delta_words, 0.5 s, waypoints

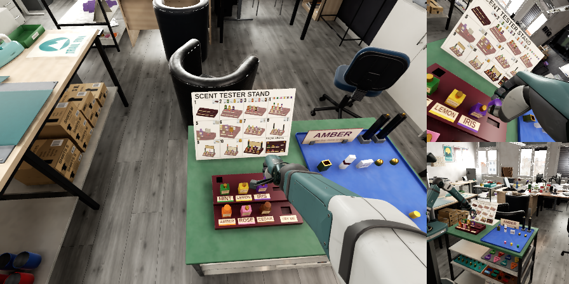R 186 627 324, 1 100 0, 12 0 99, 11, tips 16 33 124, 21 58 125, 3 59 126. Base. Head 87 53. Camera 776, 0 80 61, 100 0 0

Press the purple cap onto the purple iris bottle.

R left 3 down 1 tipaway 0 close 11t503528488i499483493m501489495 B499500500 E498500
